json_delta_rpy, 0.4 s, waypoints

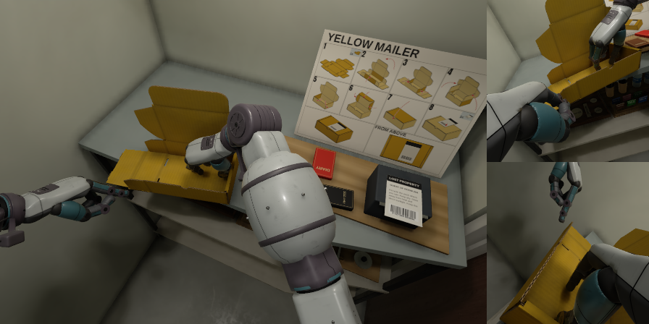R 708 -23 884, 18 1 -98, 2 100 2, 23, tips 20 28 153, 22 88 155, 9 55 93. L 536 204 898, -2 -24 -97, -99 14 -1, 0, tips 44 -95 118, 39 -131 153, 7 -50 80. Base. Camera 337 -177 1463, 58 9 -81, 14 -99 -1

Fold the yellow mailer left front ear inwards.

{"right": {"position": {"x": 0.1, "y": -0.4, "z": -8.3}, "rotation": {"roll": 1.0, "pitch": 0.2, "yaw": -0.1}, "grip": 0.21, "thumb": {"thumb_x": 7.1, "thumb_y": -2.0, "thumb_z": 1.0}, "index": {"index_x": -0.6, "index_y": -0.4, "index_z": 0.0}, "middle": {"middle_x": 0.0, "middle_y": -0.1, "middle_z": -0.2}}, "left": {"position": {"x": 44.0, "y": -7.9, "z": 8.4}, "rotation": {"roll": -0.6, "pitch": 5.8, "yaw": -2.4}, "thumb": {"thumb_x": -0.2, "thumb_y": -0.2, "thumb_z": -0.3}, "index": {"index_x": 1.1, "index_y": -4.8, "index_z": -3.2}, "middle": {"middle_x": 0.0, "middle_y": 0.0, "middle_z": -0.1}}, "base": {"forward": -0.2, "left": 0.0, "turn_left": 0.0}}
